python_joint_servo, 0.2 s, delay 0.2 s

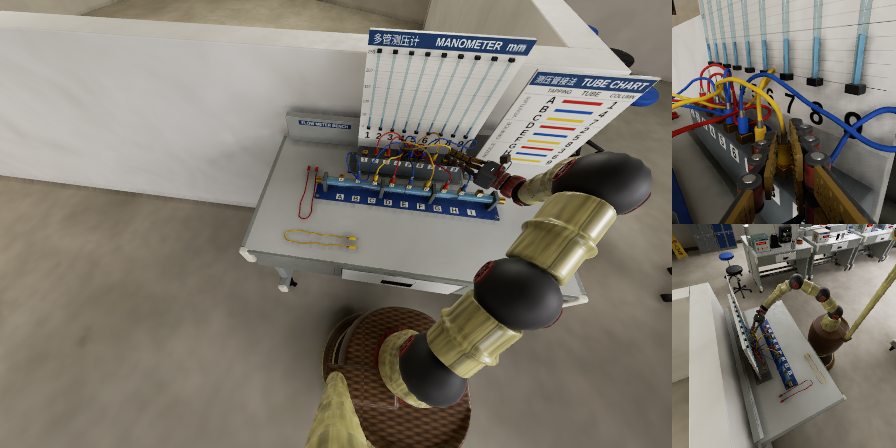R joints 37 43 15 84 91 81 37, 741 -188 133, 68 73 -12, 73 -68 2, 12. Torso joints 84. Base. Camera 39 195 759, 50 5 -87, 10 -100 0
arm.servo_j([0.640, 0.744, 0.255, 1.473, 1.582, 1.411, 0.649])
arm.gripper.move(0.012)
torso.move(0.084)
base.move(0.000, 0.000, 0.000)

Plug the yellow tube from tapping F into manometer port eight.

arm.servo_j([0.639, 0.738, 0.227, 1.508, 1.574, 1.390, 0.655])
arm.gripper.move(0.023)
